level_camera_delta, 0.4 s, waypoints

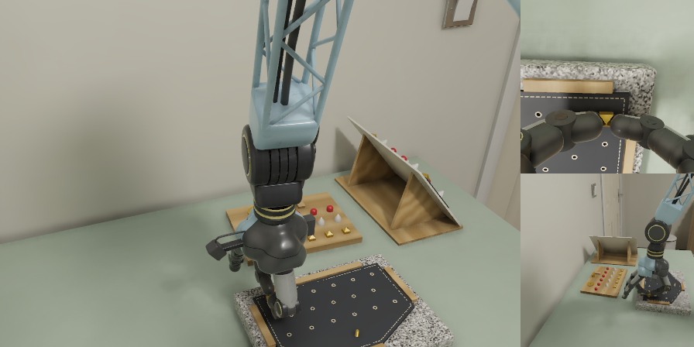R 16 589 589, -2 100 6, -36 -6 93, 6, tips 0 -17 158, 30 96 176, 0 13 160, -30 96 176. Camera 640, 0 52 86, 100 0 0

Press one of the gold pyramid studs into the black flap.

R500514500500500500494t500510494i500499500m500484491r500499500
